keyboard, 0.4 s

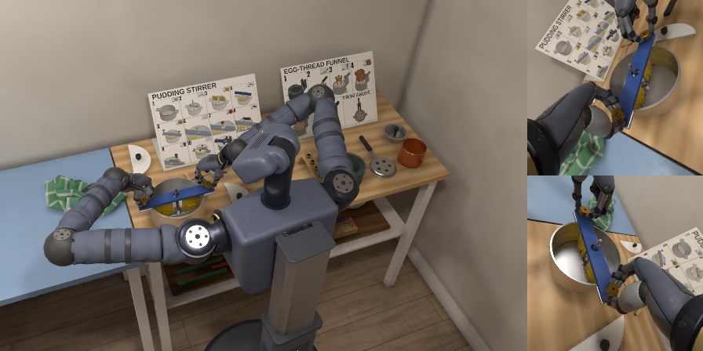R -112 1402 1291, 0 100 0, -92 0 40, 21, tips 16 29 124, 24 64 125, 6 65 125, -11 43 56, -22 42 51. L -322 1402 1205, -1 100 -1, -37 -1 -93, 20, tips 16 -28 124, 24 -64 125, 6 -64 125, -10 -42 56, -22 -42 51. Base. Camera 1520, 4 72 69, 100 -6 0

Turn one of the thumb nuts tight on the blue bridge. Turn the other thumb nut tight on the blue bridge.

R> e38 x15 L> w1 e36 l1 x15
